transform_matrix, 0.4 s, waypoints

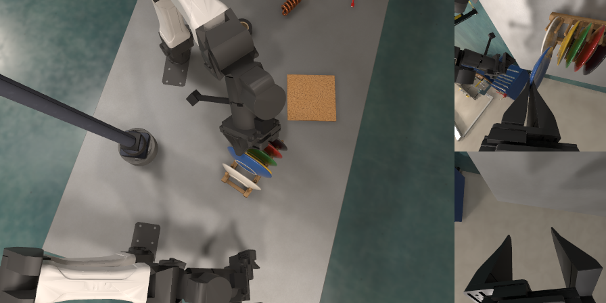R 359 -301 101, 88 3 -47, -17 95 -26, 75. L 275 -14 241, 26 -62 -74, 60 71 -38, 4. Camera 270 -158 950, -3 19 -98, 99 14 0
right matrix: -0.442 -0.173 0.880 0.359 -0.314 0.949 0.029 -0.301 -0.840 -0.263 -0.474 0.101; gripper: 0.075
left matrix: -0.757 0.600 0.258 0.275 0.349 0.706 -0.617 -0.014 -0.552 -0.377 -0.744 0.241; gripper: 0.004

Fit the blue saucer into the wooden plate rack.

left matrix: -0.761 0.598 0.253 0.275 0.344 0.702 -0.624 -0.015 -0.550 -0.388 -0.739 0.178; gripper: 0.000
